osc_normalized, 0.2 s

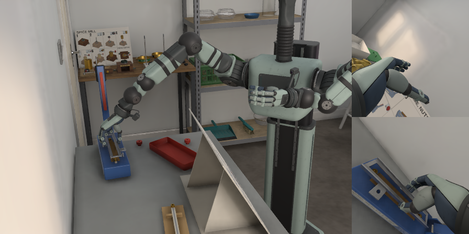R 583 -483 96, 0 -1 -100, 73 -68 1, 35, tips 12 13 104, 20 60 105, 5 61 105, -8 36 47. L 485 49 356, 37 -91 17, -92 -39 -10, 81, tips 13 10 103, 18 -89 104, 3 -89 105, -11 -90 102. Base. Camera 1606 509 755, -77 -52 -37, -54 84 -4

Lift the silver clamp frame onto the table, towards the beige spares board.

[0.017, 0.029, 0.008, 0.000, 0.001, 0.035, 0.49, 0.000, 0.000, 0.000, 0.000, 0.000, 0.000, 0.000, 0.000, 0.000, 0.000, 0.000, 0.000, 0.000, 0.000, 0.000, 0.000, 0.000, 0.000, -1.00, 0.000, 0.000, 0.000, 0.000, 0.000, 0.000, 0.000, 0.000, 0.000, 0.000, 0.000, 0.000, 0.000, 0.000, 0.000]
